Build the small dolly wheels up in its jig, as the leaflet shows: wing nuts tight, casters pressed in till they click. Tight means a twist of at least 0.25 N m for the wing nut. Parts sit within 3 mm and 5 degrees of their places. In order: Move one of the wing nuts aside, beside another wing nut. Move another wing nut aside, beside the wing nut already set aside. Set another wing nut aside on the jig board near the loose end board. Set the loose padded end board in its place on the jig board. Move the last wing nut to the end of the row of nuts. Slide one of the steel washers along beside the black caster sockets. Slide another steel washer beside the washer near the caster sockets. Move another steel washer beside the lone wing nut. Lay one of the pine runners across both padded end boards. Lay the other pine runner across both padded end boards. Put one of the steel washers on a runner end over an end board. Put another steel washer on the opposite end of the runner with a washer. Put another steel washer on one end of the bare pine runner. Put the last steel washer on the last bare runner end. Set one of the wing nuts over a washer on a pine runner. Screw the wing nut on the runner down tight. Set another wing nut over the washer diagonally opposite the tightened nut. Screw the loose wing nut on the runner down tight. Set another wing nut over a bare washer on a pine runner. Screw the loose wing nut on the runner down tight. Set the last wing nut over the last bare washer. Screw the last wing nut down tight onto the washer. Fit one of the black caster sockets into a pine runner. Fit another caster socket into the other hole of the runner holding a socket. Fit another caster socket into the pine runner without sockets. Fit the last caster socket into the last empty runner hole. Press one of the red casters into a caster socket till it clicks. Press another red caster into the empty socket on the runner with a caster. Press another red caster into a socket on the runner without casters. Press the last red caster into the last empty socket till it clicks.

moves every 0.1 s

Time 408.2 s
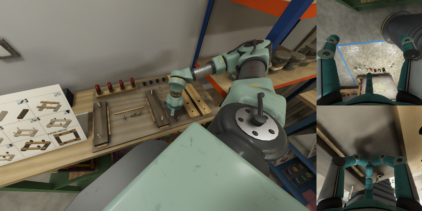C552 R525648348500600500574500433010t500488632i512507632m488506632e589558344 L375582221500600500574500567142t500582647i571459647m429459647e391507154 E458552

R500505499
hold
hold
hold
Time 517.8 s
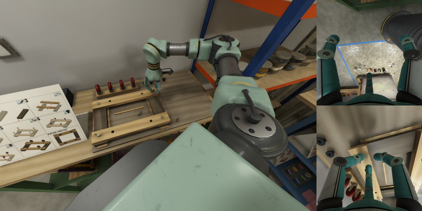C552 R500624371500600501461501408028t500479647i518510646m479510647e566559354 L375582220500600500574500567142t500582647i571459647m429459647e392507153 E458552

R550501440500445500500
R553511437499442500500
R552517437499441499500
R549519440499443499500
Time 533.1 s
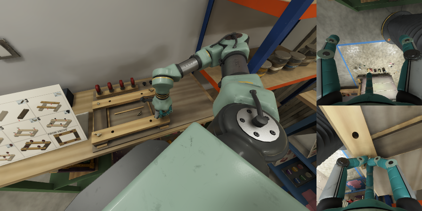C552 R507633332500600500554500584002t500489643i502502638m490508643e572556352 L375582221500600500574500567142t500582647i571459647m429459647e391507154 E458552

R502500501500521501500t500521486i487492488m526482477
R502499504501542501500t500514492i509505511m512484488
R504499506501557500500t500505497i521514523m492496504
R506499506501563500500t500499500i525517524m486500509
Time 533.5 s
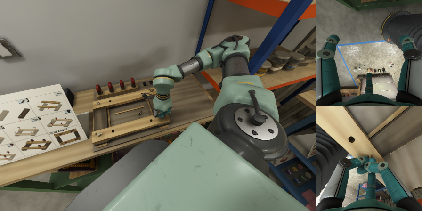C552 R508633332500600500582500558008t500493642i485488623m508504634e574558353 L375582221500600500574500567142t500582647i571459647m429459647e392507155 E458552

R507500504501564500500t500496501i526518521m482502509
R507500501500565500500t500495502i521514515m487501505e505506497
R506500499500565500500t500494502i523514514m488504505e505505498
R506500496500563499500t500496501i518512512m489502505
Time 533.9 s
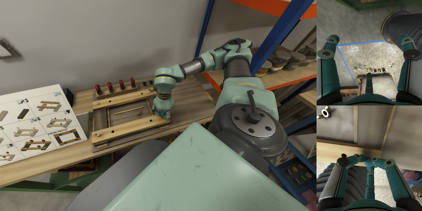C552 R510633332499600500599501484003t500484645i501500638m494509642e576559350 L375582221500600500574500567142t500582647i571459647m429459647e392507154 E458552

R505501496500544499500i515510509
R503501497500523500500m489502505
Rm487502506
Rm485502506
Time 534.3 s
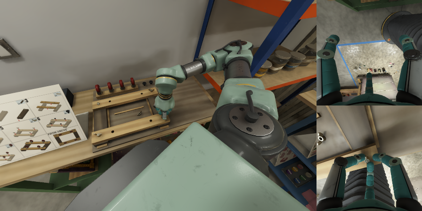C552 R510632332499600500586501448016t500481646i516509647m493508643e577561350 L375582221500600500574500567142t500582647i571459647m429459647e392507154 E458552

Rt500501499m483503507
R501499499m482503507
Rt500502499m480504507
Rm479504507
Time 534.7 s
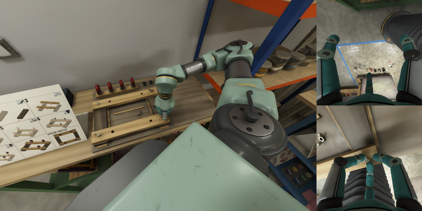C552 R510632332499600500585501448018t500481646i516509647m490508644e578560350 L375582221500600500574500567142t500582647i571459647m429459647e391507154 E458552

Rm479504507
Rm479504506
R500502496500506500500t500502500m478504506
R500504493500525500500t500503500m478504506
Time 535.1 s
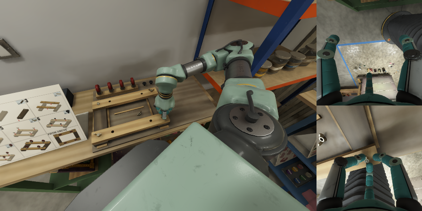C552 R510632332499600500585501447020t500481646i516509647m486509646e578560350 L375582221500600500574500567142t500582647i571459647m429459647e391507154 E458552

R500506491500544500500
R500503491500558500500
R501501493499562500500m508498498
R502501494499561500500m511496497
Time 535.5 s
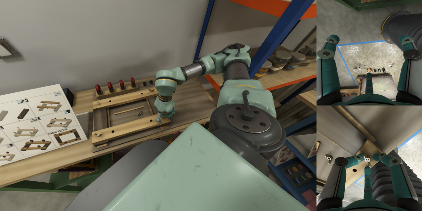C552 R510633330499600501541501409032t500480647i516509647m469512651e577564350 L375582221500600500574500567142t500582647i571459647m429459647e392507154 E458552

R503501494499556499500m514497496
R503501494499549499500m510498497e496506501
R504501494499543499500t500506498
R504501494499540499500
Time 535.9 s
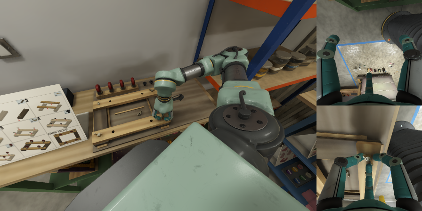C552 R509633329499600501480501402023t500479647i516509647m483509647e577566349 L375582220500600500574500567142t500582647i571459647m429459647e392507153 E458552

R504501493499536499500t500507498
R505501493498526499500t500508498
R506501493498515499500t500508497
Rt500509497
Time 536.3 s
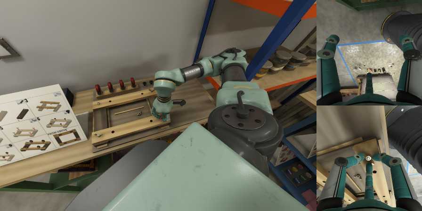C552 R508633329498600502449501414023t500479648i516509647m484509647e577568349 L375582220500600500574500567142t500582647i571459647m429459647e393507153 E458552

R507501492
Rt500509497
Rt500509496
Rt500510496
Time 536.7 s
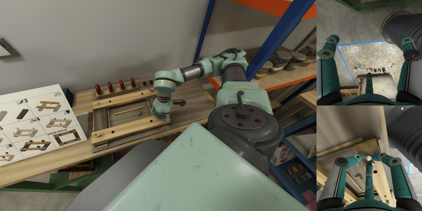C552 R508633329498600502448501415022t500480647i516509647m484509647e577568349 L375582220500600500574500567142t500582647i571459647m429459647e393507152 E458552

R507501492498495498500t500505496i504502500m496503500
R508501493499475498500
R509501494499458498500t500504497
R509500495499456499500t500504497
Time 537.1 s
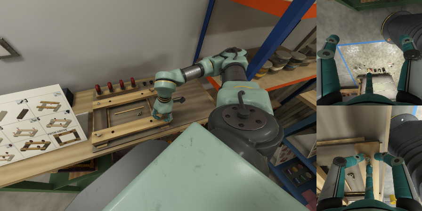C552 R509633329499600501477501403028t500479646i520511647m480512647e577567349 L375582220500600500574500567142t500582647i571459647m429459647e393507153 E458552

R507496497499466499500
R505486498499481499500t500503498
R498476501t500502499i497498499m505498498
R481471507t500514494i480489489m522487488e477488510
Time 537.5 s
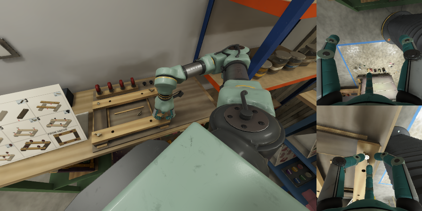C552 R509629329500600500500500400026t500480645i518510646m481511646e577565350 L375582221500600500574500567142t500582647i571459647m429459647e392507154 E458552

R461476515500501500500t500521489i470483480m531482480e460491516
R442488523500502500500t500519490
R432502526500503500500t500488507i513508508m488508508
R431513526t500488507
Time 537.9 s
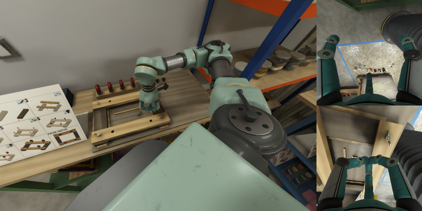C552 R489625337500600500497500400006t500487643i509504642m491504642e560563355 L375582221500600500574500567142t500582647i571459647m429459647e392507154 E458552

R440520522500502500500m488508507
R459524515i506504502
R478522508
R493514503
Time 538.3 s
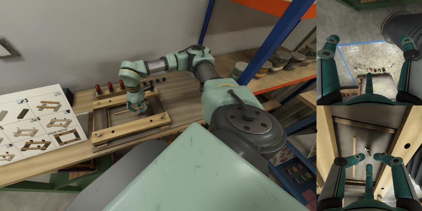C552 R476633342501600499496499400025t500479647i518510646m482510647e545568357 L375582220500600500574500567142t500582647i571459647m429459647e392507153 E458552

hold
R501500500
hold
hold
R501499501
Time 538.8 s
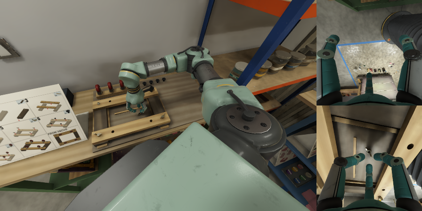C552 R475634342500600500496500400025t500479647i518510646m482510647e544569357 L375582221500600500574500567142t500582647i571459647m429459647e392507154 E458552

R501499502
hold
hold
hold
R501506500500501500500
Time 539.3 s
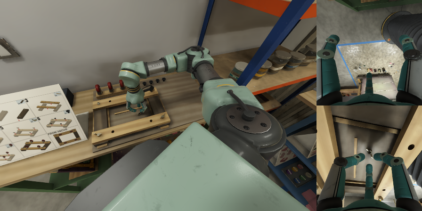C552 R475634343500600500496500400025t500479647i518510646m482510647e544569357 L375582221500600500574500567142t500582647i571459647m429459647e392507154 E458552

R501515500
R501523500
R501525500
R501522500
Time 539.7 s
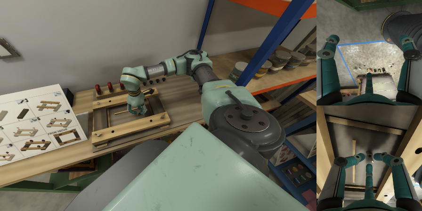C552 R475641343500600500495500400025t500479647i518510646m482510647e544573356 L375582221500600500574500567142t500582647i571459647m429459647e392507154 E458552

R501516500
hold
hold
hold
Rt500505500i496498500m504498500
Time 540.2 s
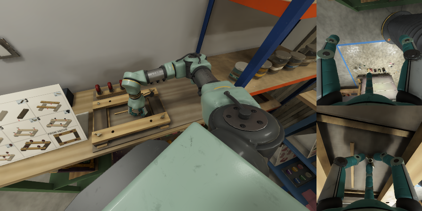C552 R475645343500600500495500400025t500479647i518510646m482510647e543575355 L375582221500600500574500567142t500582647i571459647m429459647e392507154 E458552

hold
Rt500506500i496498500m505497500
Rt500506500i496498500m505497500
Rt500506500i496498500m505497500
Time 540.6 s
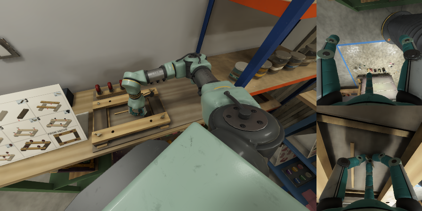C552 R475645344500600500495500400016t500485647i515508647m487508647e544575355 L375582221500600500574500567142t500582647i571459647m429459647e392507154 E458552

Rt500506500i499500500m505497500
Rt500503499i497499499m503499499
Rt500505497i493496496m507496496
Ri492495496
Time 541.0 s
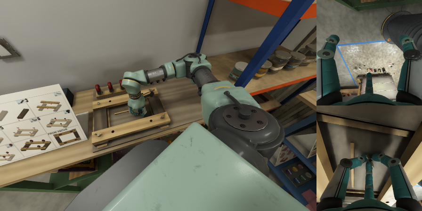C552 R475645343500600500495500400012t500488647i514508647m488507647e544575356 L375582221500600500574500567142t500582647i571459647m429459647e392507154 E458552

Rm507497496
R502498500i494496497
R502495500
R501494500
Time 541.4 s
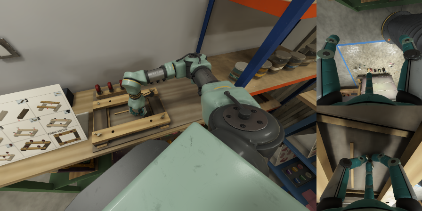C552 R475645343500600500495500400011t500488647i514507647m488506647e544575355 L375582221500600500574500567142t500582647i571459647m429459647e392507154 E458552

hold
hold
R501498499
hold
Ri493498497m507498497
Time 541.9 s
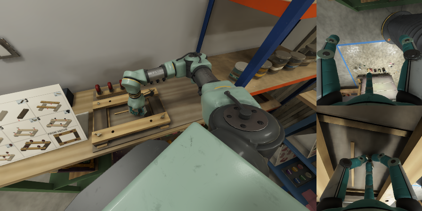C552 R475644343500600500495500400011t500488647i514507647m488506647e544575356 L375582221500600500574500567142t500582647i571459647m429459647e392507154 E458552

R498492500500499500500
R493481501500497500500
R479470504500492501500
R460466507500484501500
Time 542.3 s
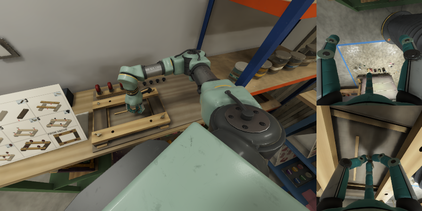C552 R471638344500600500501500400011t500488647i514508647m488507647e541572356 L375582221500600500574500567142t500582647i571459647m429459647e392507154 E458552

R441468510500477500500
R428473512501472500500
R422480513501470500500
R420485513501470500500
